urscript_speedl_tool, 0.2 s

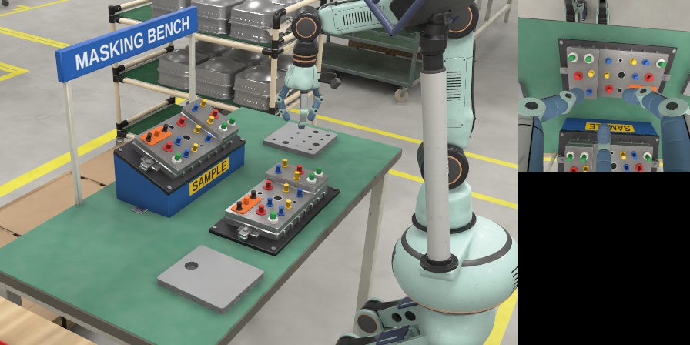R 132 677 1600, 0 100 0, -83 0 -56, 54, tips 0 -35 146, 30 17 146, -30 18 146. Base. Camera 949, 2 46 89, 100 -4 0

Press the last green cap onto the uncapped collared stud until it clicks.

speedl(in_tool([0.016, 0.100, -0.067, -0.01, 0.03, 0.22]), a=5)
rq_move(157)
set_thumb([0.000, 0.000, 0.000])
set_index([0.000, 0.000, 0.000])
set_middle([0.000, 0.000, 0.000])
set_base([0.000, 0.000, 0.00])
